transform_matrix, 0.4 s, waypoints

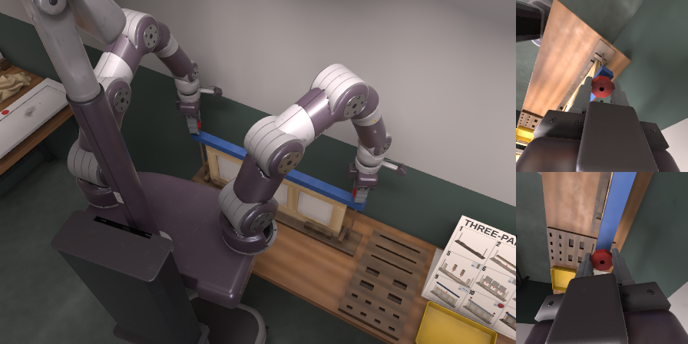R 358 -414 292, 0 0 -100, 97 26 0, 36. L 454 156 291, -1 0 -100, 96 27 -1, 36. Base. Camera -400 -393 1276, 58 22 -78, 34 -94 -2
right matrix: -0.260 0.966 0.000 0.358 0.966 0.260 -0.001 -0.414 -0.001 0.000 -1.000 0.292; gripper: 0.036
left matrix: -0.267 0.964 -0.009 0.454 0.964 0.267 0.000 0.156 0.002 -0.008 -1.000 0.291; gripper: 0.036
base: 0.000 0.000 0.000

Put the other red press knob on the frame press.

right matrix: -0.260 0.966 0.001 0.359 0.966 0.260 -0.002 -0.419 -0.002 0.001 -1.000 0.284; gripper: 0.000
left matrix: -0.267 0.964 -0.008 0.456 0.964 0.267 -0.001 0.151 0.001 -0.008 -1.000 0.285; gripper: 0.026
